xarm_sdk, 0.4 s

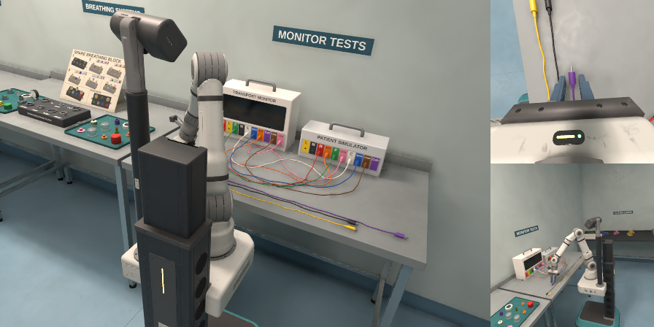R 370 341 850, 3 42 -91, 100 -6 0, 25. Base. Camera -748 -417 1557, 82 32 -47, 40 -91 7
arm.set_servo_cartesian([370.2, 340.9, 850.0, -179.9, -24.7, 86.3])
arm.set_gripper_position(192)
base.move(0.0, 0.0, 0.0)

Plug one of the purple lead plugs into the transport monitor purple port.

arm.set_servo_cartesian([369.6, 340.6, 834.6, -179.9, -24.7, 86.4])
base.move(0.2, 0.0, 0.0)
